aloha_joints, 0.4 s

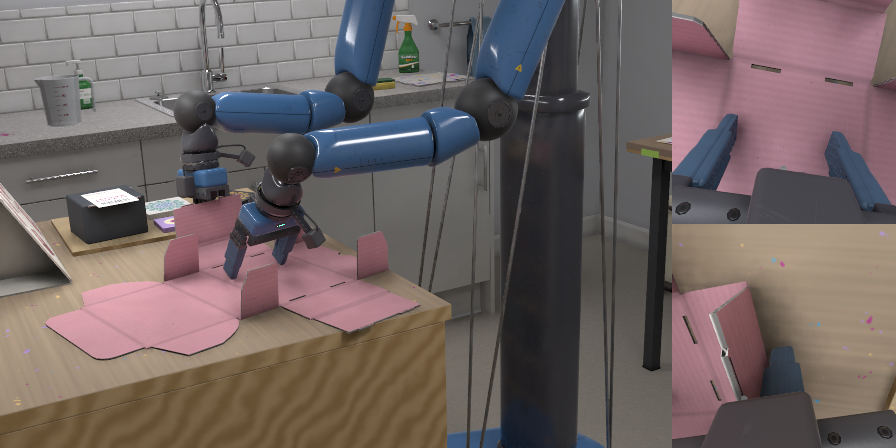R joints 6 10 89 7 -97 -6, 507 -235 26, 5 11 -99, 2 -99 -11, 0. L joints -21 18 71 30 -78 -72, 515 -70 20, 1 -53 -84, -100 -1 0, 86. Torso joints 779. Base. Camera 1251 1111 484, -58 -76 -28, -78 62 -5
[-0.368, 0.316, 1.241, 0.532, -1.357, -1.252, 0.92, 0.109, 0.173, 1.560, 0.120, -1.691, -0.113, 0.00, 0.779, 0.000, 0.000, 0.000]

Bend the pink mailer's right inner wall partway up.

[-0.368, 0.315, 1.227, 0.530, -1.342, -1.254, 0.92, 0.143, 0.191, 1.624, 0.297, -1.798, -0.089, 0.00, 0.779, 0.000, 0.000, 0.000]
